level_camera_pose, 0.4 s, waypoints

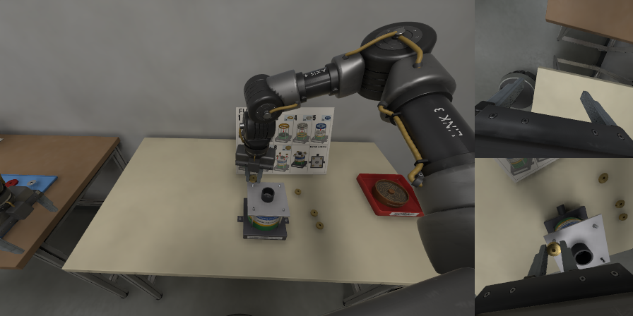R 53 479 400, 0 100 0, 98 0 -19, 25. L -563 507 244, 0 100 0, 5 0 100, 110. Base. Camera 1519, 0 69 72, 100 0 0
R513620350500600500598500481025 L359627311500600500505500600110 B500500500

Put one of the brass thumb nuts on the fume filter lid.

R513621350500600500598500481015 B500500501
